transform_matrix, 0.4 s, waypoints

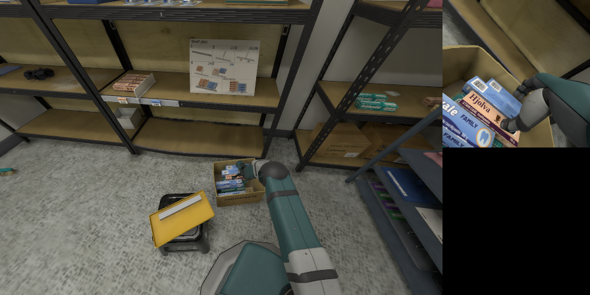R 557 454 203, 11 9 -99, 74 66 14, 58, tips 15 11 124, 21 83 125, 4 83 126. Base. Head 35 49. Camera 4 219 1129, 54 38 -75, 58 -81 0
matrix: -0.665 0.738 0.111 0.557 0.746 0.660 0.085 0.454 -0.011 0.139 -0.990 0.203; gripper: 0.058; thumb: 0.015 0.011 0.124; index: 0.021 0.083 0.125; middle: 0.004 0.083 0.126
base: 0.000 0.000 0.000
head: 0.618 0.849

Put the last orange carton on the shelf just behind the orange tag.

matrix: -0.664 0.736 0.128 0.570 0.747 0.662 0.065 0.438 -0.037 0.139 -0.990 0.192; gripper: 0.055; thumb: 0.015 0.014 0.124; index: 0.021 0.081 0.125; middle: 0.004 0.082 0.126
head: 0.617 0.849
